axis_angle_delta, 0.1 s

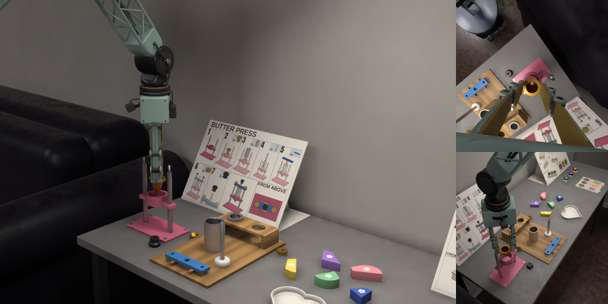R 879 94 970, 0 0 -100, 71 70 0, 50. Camera -228 -1145 1539, 72 62 -29, 66 -75 1

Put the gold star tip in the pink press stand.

position: 0.0 0.0 -1.7; gripper: 4.0
